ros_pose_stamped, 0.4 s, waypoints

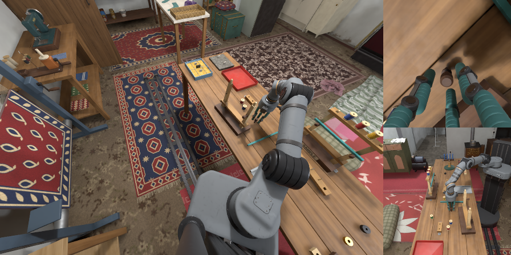R 688 -86 54, 0 0 -100, -77 -64 0, 38. Base. Camera 5 190 856, 49 17 -86, 32 -95 0
pose: {position: {x: 0.6878, y: -0.0863, z: 0.0537}, orientation: {x: 0.905, y: -0.425, z: -0.001, w: 0.002}}
gripper: {position: 0.0380}
base: {forward: 0.0000, left: 0.0000, turn_left: 0.000}

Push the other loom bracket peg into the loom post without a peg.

pose: {position: {x: 0.6879, y: -0.0863, z: 0.0457}, orientation: {x: 0.905, y: -0.425, z: 0.001, w: 0.001}}
base: {forward: 0.0002, left: 0.0001, turn_left: 0.000}
